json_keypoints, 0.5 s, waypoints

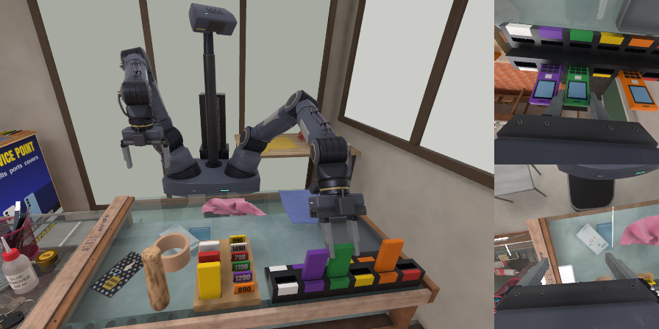R 387 -182 1101, 0 0 -100, 0 100 0, 110. L 738 325 1040, 57 3 -82, -6 100 0, 45. Base. Camera 1099 83 1405, -91 8 -40, 8 100 2
{"right": {"points": [387.0, -182.0, 1221.2, 386.9, -247.1, 1101.3, 386.8, -117.1, 1101.1]}, "left": {"points": [669.8, 320.9, 1138.6, 736.5, 357.7, 1040.2, 740.2, 292.3, 1040.0]}, "base": [0.0, 0.0, 0.000]}

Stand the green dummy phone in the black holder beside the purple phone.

{"right": {"points": [387.0, -182.1, 1221.1, 387.0, -247.2, 1101.2, 386.8, -117.2, 1101.1]}, "left": {"points": [670.8, 320.4, 1138.6, 736.9, 364.7, 1040.2, 741.5, 284.3, 1040.0]}}
